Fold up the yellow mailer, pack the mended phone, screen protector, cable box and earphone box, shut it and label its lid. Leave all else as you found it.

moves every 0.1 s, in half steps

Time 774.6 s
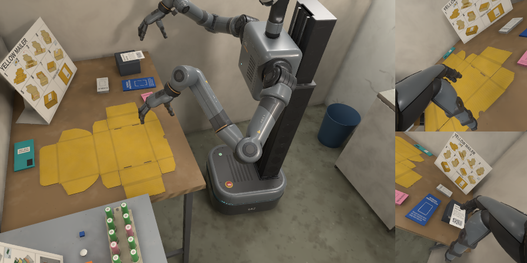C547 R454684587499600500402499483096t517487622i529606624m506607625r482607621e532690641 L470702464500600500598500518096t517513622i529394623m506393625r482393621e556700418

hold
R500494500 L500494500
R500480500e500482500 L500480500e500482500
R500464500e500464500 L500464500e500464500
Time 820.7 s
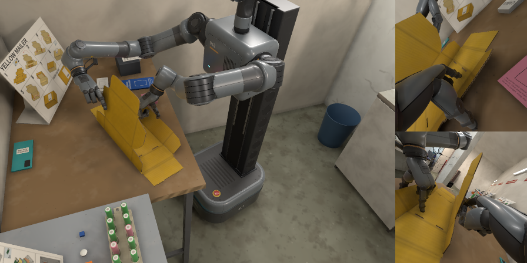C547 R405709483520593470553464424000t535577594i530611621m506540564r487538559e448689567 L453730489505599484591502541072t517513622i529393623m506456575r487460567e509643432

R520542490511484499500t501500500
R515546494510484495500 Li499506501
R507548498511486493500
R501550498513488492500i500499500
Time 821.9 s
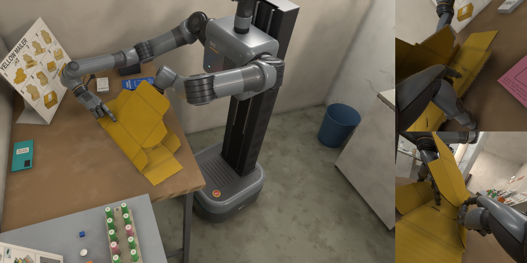C547 R410726482534593489562469428000t535578593i530613619m506540564r487538559e447688554 L453730489505599484591502541073t517513622i529393623m506456575r487460567e509643432

R479488488508510509500
R470482488511514510500i499495502 Li499506501
R467490493508520509500i499494503
R465504499503526505500
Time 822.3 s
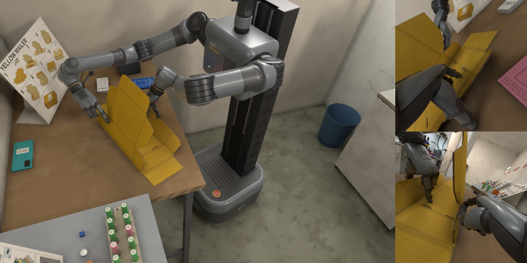C547 R404724480527596490553477419000t536577595i529607622m506540564r487538559e446686554 L453730489505599484591502541073t517513622i529392623m506456575r487460567e509643432

R464516507499530497500i500498501
R466524514497534490500i500503499
R472526514497530490500i500504498
R477520513499522496500t499500500
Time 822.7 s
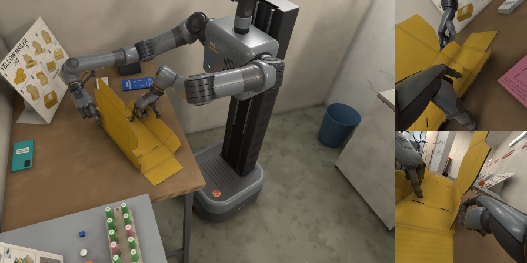C547 R399727482529594483535474410000t536577595i529608621m506540564r487538559e447688558 L453730489505599484591502541073t517513622i529393623m506456575r487460567e509643432

R476514515503518499500i500502499
R472510520506514502500 Li499505501
R464510530508510507500
R459508535507508511500t501499500
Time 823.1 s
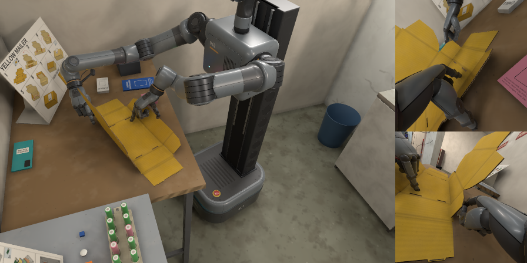C547 R392729488524596485525479405000t535578595i530610620m506540564r487538559e447688561 L453730489505599484591502541073t517513622i529392623m506456575r487460567e509643432

R471504524503504510500
hold
R497502501500500500500
R498504499
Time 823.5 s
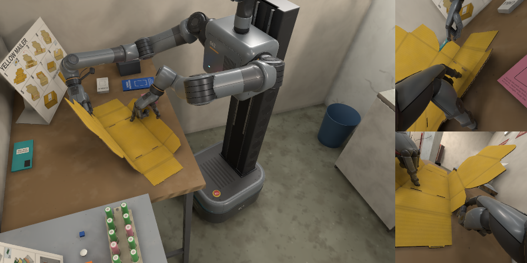C547 R389729490521597485524480405000t536577595i530610620m506540564r487538559e447688562 L453730489505599484591502541073t517513622i529392623m506456575r487460567e509643432

hold
Rt500501500
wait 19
Ri500500501
Li499506501
hold
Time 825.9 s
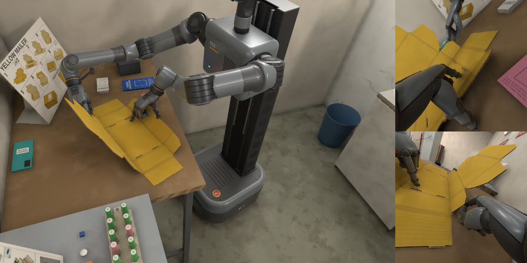C547 R389730490521597485524480405000t536578595i530611621m506540564r487538559e447688562 L453730489505599484591502541073t517513622i529392623m506456575r487460567e509643432

Ri500501500
Ri500500499
Ri500499500
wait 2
R496502505500502500500i500501499 L504524506 B500500502
R496502511i500500499 L504524508 B500500505
R495502513 L505524510503504486500 B501500510
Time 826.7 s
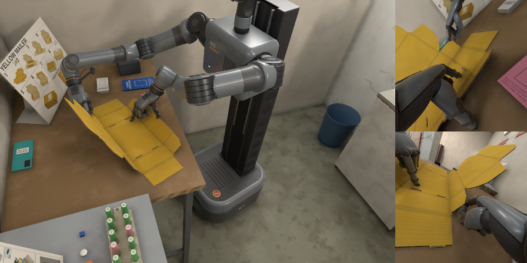C547 R389730490521597485523480405000t536578595i530610620m506540564r487538559e447688563 L453730489505599484591502541073t517513622i529392623m506456575r487460567e509643432

R495502515500502500500 L504524512503506486500 B501500515
R494504517e501498522 L504524512 B501500519
R495504521501504498500i500499501 L505524510502504488500e494504513 B501500521
R495502526501506498500 L502524511502504488500 B501500522
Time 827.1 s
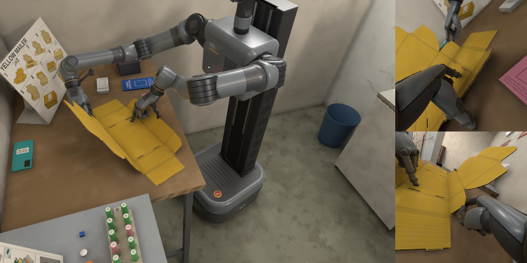C547 R390730486522597485526480406000t536577595i530610620m506540564r487538559e445688561 L453730488505599484591502541073t517513622i529392623m506456575r487460567e512643432

R493502532500506500500 L502524513502504488500 B501500521
R492502537502506501500t500500499 L501524515502504488500 B501500519
R491504539502506501500 L499524516503504486500 B501500516
R490504537500506500500i500501500 L499524515503502486500 B501500512
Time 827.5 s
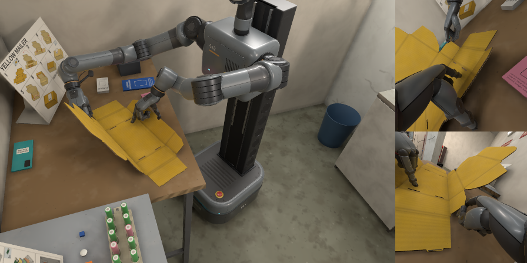C547 R391729484521597486527480406000t535577594i529609621m506540564r487538559e444690562 L454730487505599485591502542073t517513622i529392623m506456575r487460567e516644432

R492504531500506500500 L500524513502502488500 B501500506
R490504528501506498500 L498524512502502488500
R492502525501504498500i500501500 L498524512502502488500
R491502520i500501499e504492512 L499524515505504487500
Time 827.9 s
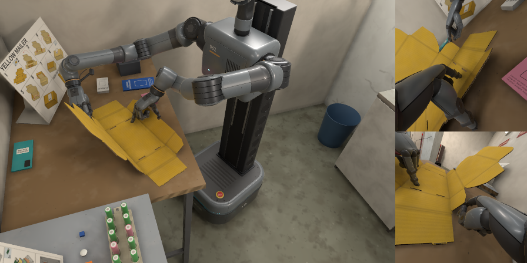C547 R390729488521597485524480405000t535577594i530611621m506540564r487538559e444690565 L453730487505599484591503542072t517513622i529394623m506456575r487460567e515645433

R494504513500502500500i500501499 L502524513505504487500
Ri500499500
L504526508i500503500
Ri500498501
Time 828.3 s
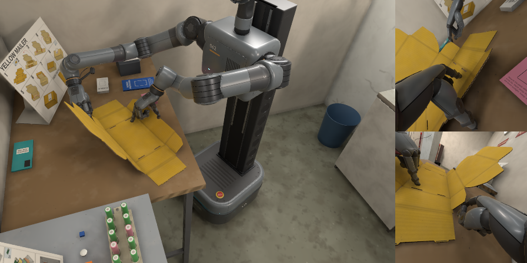C547 R389729490521597485523480405000t535577594i530611620m506540564r487538559e444689566 L453730488505599484591503542072t517513622i529394623m506456575r487460567e515644434

hold
L504524508i500502500
R496504499 Li500502500
R496504501 L496502501500500500500i500502500
